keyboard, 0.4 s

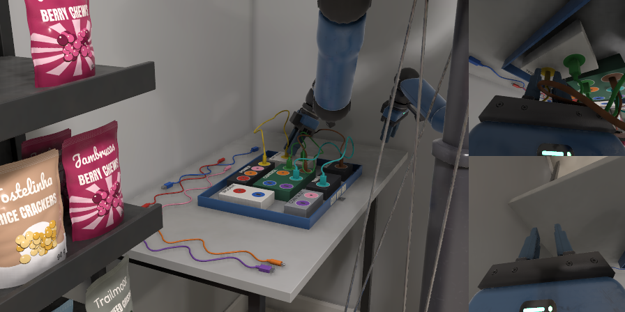R 506 589 1911, -11 92 38, -66 22 -72, 32. L 174 603 1817, -47 88 -10, 21 0 -98, 25. Base. Camera 1468, 0 33 95, 100 1 0

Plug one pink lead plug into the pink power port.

L> d29 r56 w15
